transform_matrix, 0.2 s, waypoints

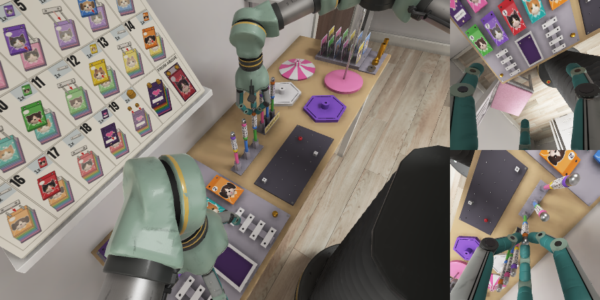R 597 -143 189, 0 0 -100, 100 6 0, 12, tips 0 -14 147, 12 7 147, -12 7 147. L 420 270 257, 0 0 -100, 0 -100 0, 142, tips 0 82 147, 71 -41 147, -71 -41 147. Camera 282 303 699, 45 -42 -79, -79 -59 -14
right matrix: -0.059 0.998 -0.001 0.597 0.998 0.059 -0.001 -0.143 -0.001 -0.001 -1.000 0.189; gripper: 0.012; thumb: 0.000 -0.014 0.147; index: 0.012 0.007 0.147; middle: -0.012 0.007 0.147
left matrix: 1.000 0.000 -0.002 0.420 0.000 -1.000 0.000 0.270 -0.002 0.000 -1.000 0.257; gripper: 0.142; thumb: 0.000 0.082 0.147; index: 0.071 -0.041 0.147; middle: -0.071 -0.041 0.147

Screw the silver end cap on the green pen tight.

right matrix: -0.058 0.998 -0.001 0.597 0.998 0.058 -0.001 -0.143 -0.001 -0.001 -1.000 0.189; gripper: 0.000; thumb: 0.000 -0.009 0.146; index: 0.007 0.005 0.146; middle: -0.008 0.004 0.147
left matrix: 1.000 0.000 -0.001 0.421 0.000 -1.000 0.000 0.270 -0.001 0.000 -1.000 0.257
